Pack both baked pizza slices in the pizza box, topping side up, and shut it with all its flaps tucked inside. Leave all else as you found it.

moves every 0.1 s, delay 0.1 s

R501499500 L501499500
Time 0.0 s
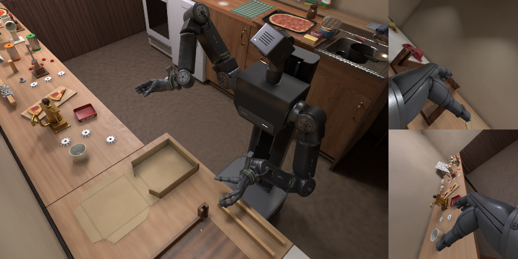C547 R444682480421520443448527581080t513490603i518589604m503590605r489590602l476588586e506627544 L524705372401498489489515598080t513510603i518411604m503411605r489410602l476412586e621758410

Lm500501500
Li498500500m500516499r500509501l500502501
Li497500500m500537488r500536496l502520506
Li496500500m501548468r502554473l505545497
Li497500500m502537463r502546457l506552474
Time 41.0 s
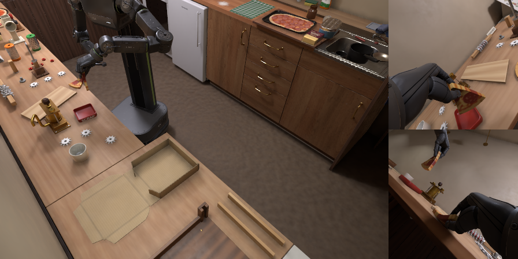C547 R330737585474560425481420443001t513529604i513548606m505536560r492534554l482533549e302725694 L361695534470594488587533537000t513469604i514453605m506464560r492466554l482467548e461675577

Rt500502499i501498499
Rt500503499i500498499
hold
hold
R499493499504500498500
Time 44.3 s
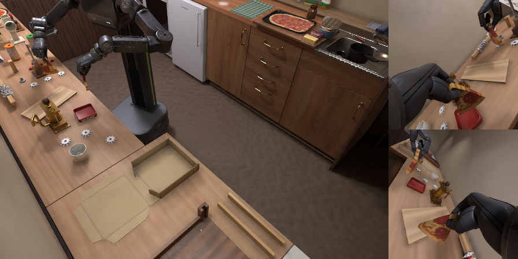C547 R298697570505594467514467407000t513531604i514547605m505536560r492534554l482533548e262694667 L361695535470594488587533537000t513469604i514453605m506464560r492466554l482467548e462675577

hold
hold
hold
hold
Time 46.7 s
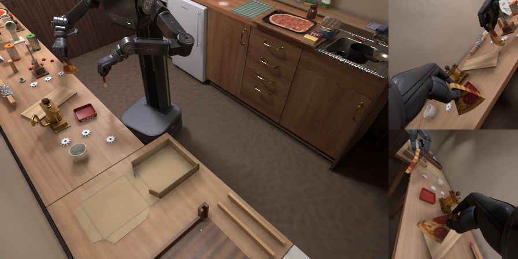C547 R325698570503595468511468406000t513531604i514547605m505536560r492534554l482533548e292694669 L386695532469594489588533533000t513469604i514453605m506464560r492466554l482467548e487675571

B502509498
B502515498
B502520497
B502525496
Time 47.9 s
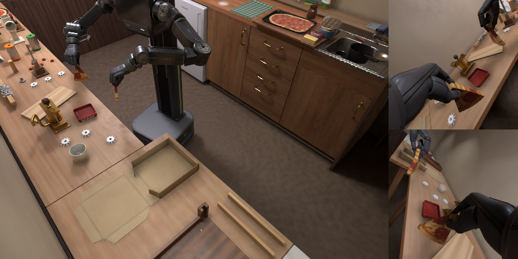C547 R351698549502595468506468406000t513531604i514547605m505536560r492534554l482533548e324694649 L410695508469595491590533528000t513469604i514453605m506464560r492466554l482467548e514675542

B507558489
B507561489
B507563488
B507565488
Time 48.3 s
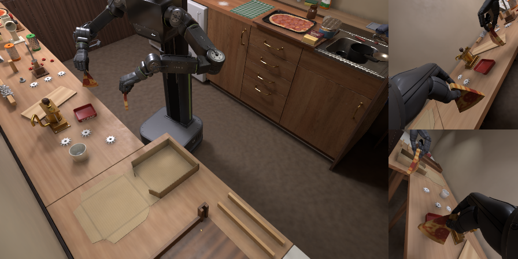C547 R367698535501595468502468405000t513531604i514547605m505536560r492534554l482533548e343694636 L425695492468595492591533525000t513469604i514453605m506464560r492466554l482467548e530675522

B507567488
B508569488
B508569487
B508570487
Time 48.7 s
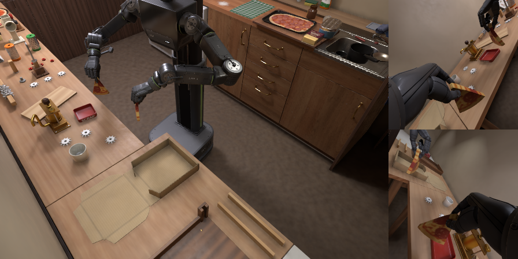C547 R385698518500595468499468405000t513531604i514547605m505536560r492534554l482533548e365694620 L441695473468594493592533522000t513469604i514453605m506464560r492466554l482467548e548675499

B508571487
B508571487
B508571487
B508570487
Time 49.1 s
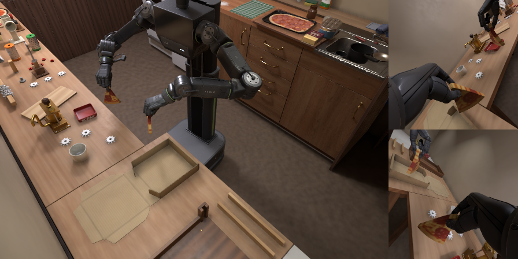C547 R401698502498595468496468405000t513531604i514547605m505536560r492534554l482533548e382694607 L456695455468594494593533519000t513469604i514453605m506464560r492466554l482467548e561675481

B508569487
B508568487
B507567488
B507565488
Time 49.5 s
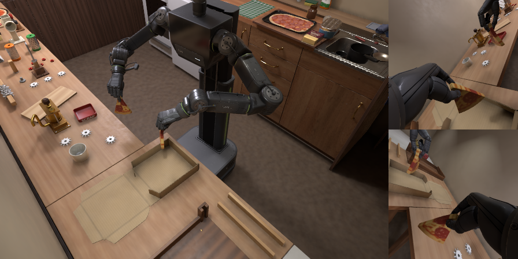C547 R420698482497595468492468406000t513531604i514547605m505536560r492534554l482533548e408694585 L472695433468595495593533515000t513469604i514453605m506464560r492466554l482467548e581675450

B507563488
B507560489
B506557490
B506555490
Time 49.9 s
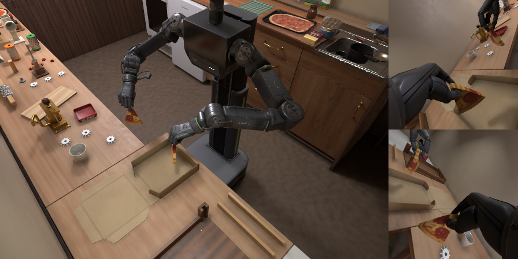C547 R433698467496595468489468406000t513531604i514547605m505536560r492534554l482533548e422694572 L484695416467594496594533512000t513469604i514453605m506464560r492466554l482467548e591675433

B506552490
B505548491
B505544492
B504541492
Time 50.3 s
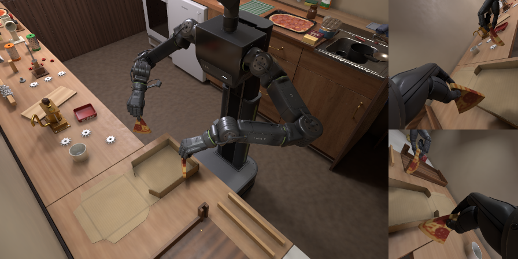C547 R445698453495595468486468406000t513531604i514547605m505536560r492534554l482533548e437694558 L494695401467594497594533509000t513469604i514453605m506464560r492466554l482467548e602675414

B504537493
B503532494
B503527495
B503523496
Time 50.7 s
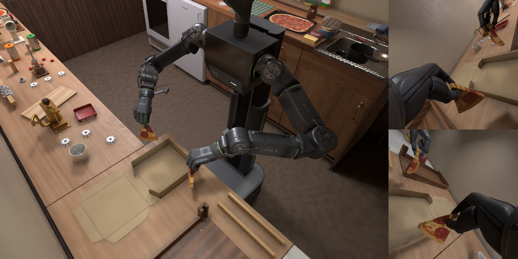C547 R453698442494595468484468407000t513531604i514547605m505536560r492534554l482533548e449694546 L501695389467594498594533507000t513469604i514453605m506464560r492466554l482467548e610675398

B502519497
B501514497
B501509498
B501505499
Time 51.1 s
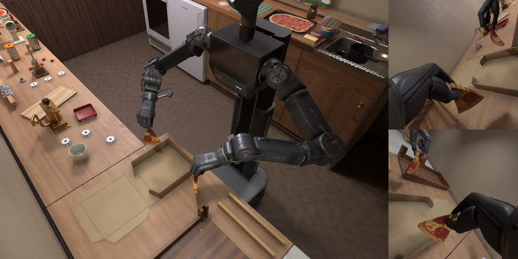C547 R456698438494595468483468407000t513531604i514547605m505536560r492534554l482533548e453694541 L504695384467594498594533507000t513469604i514453605m506464560r492466554l482467548e613675392

hold
hold
hold
hold
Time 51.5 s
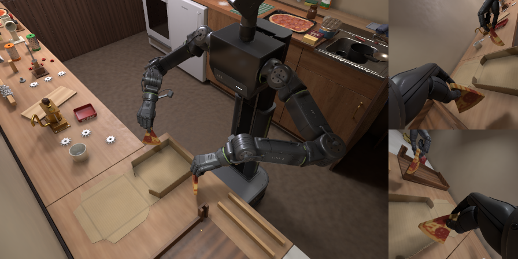C547 R456698438494595468483468407000t513531604i514547605m505536560r492534554l482533548e453694541 L504695384467595498594533506000t513469604i514453605m506464560r492466554l482467548e613675392

hold
hold
hold
hold
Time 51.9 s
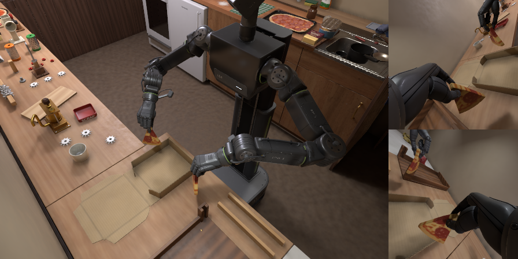C547 R456698437494595468483468407000t513531604i514547605m505536560r492534554l482533548e453694541 L504695384467594498594533507000t513469604i514453605m506464560r492466554l482467548e613675392

hold
hold
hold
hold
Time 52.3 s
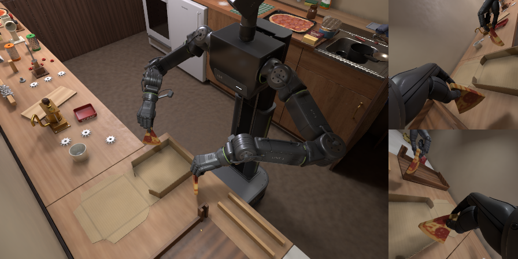C547 R456698437494595468483468407000t513531604i514547605m505536560r492534554l482533548e453694541 L504695384467594498594533507000t513469604i514453605m506464560r492466554l482467548e613675392

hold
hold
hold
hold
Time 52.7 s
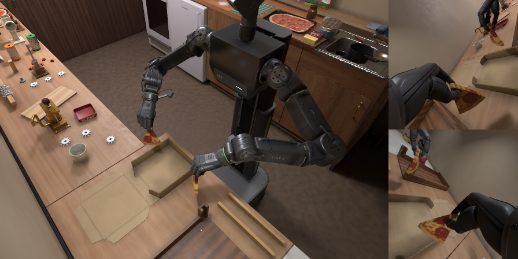C547 R456698437494595468483468407000t513531604i514547605m505536560r492534554l482533548e453694541 L504695384467594498594533507000t513469604i514453605m506464560r492466554l482467548e613675392

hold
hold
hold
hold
